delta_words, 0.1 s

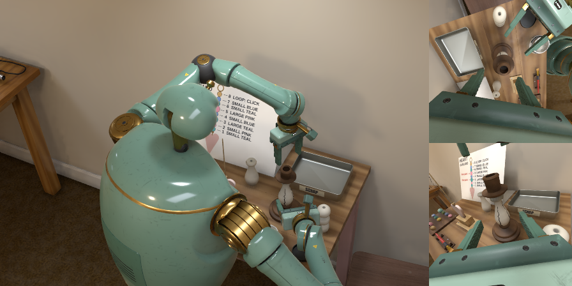R 148 1437 1293, -14 29 95, 99 1 15, 79. L 141 1316 1377, 0 100 0, -83 0 -56, 69. Base. Camera 2290, -5 67 74, 100 7 0

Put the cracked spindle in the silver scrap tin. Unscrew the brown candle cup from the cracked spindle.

R down 1 L down 1 tipaway 0 B500500500
